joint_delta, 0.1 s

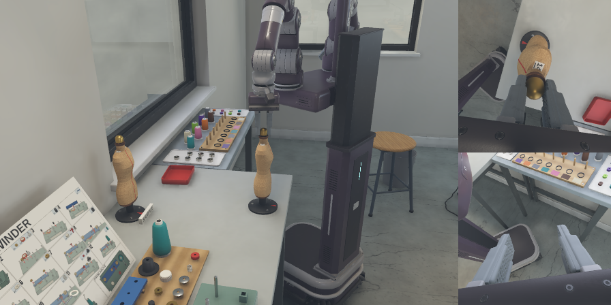R joints 70 -5 70 66 -154 -93 -152, 233 -374 343, 21 73 -65, 96 -28 -2, 60. L joints 117 17 28 90 0 45 -164, -119 545 291, 0 0 -100, 74 67 0, 25. Torso joints 819. Base. Camera -901 1478 756, 65 -64 -41, -71 -70 -3

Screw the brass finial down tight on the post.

L501501499499500502497475 B500500500
